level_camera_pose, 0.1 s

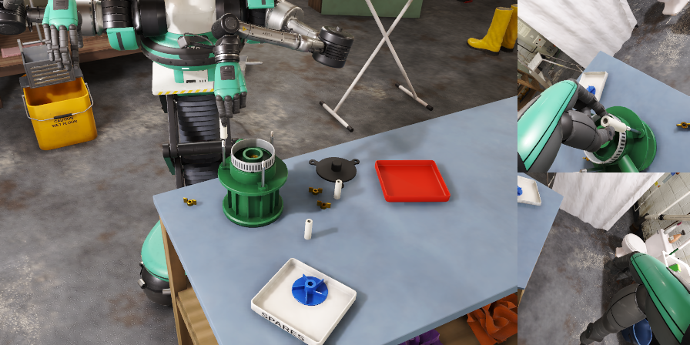R -436 543 1164, 0 100 0, 13 0 -99, 96, tips 15 -12 123, 21 106 124, 4 106 125, -13 107 122, -28 104 102. L -81 685 1098, 0 100 0, -10 0 99, 3, tips 15 -34 124, 16 -60 125, 7 -44 65, -10 -41 58, -21 -40 52. Base. Camera 1782, 0 61 79, 100 -1 0
R391636541500600500513500401096t500500500i500500500m500500500r500500500l500500500 L480671525500600500490500599003t500500500i500500500m500500500r500500500l500500500 B500500500

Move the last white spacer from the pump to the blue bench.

L488667522500600500497500600000t501486495i503516494m500500499r500500499l500500499
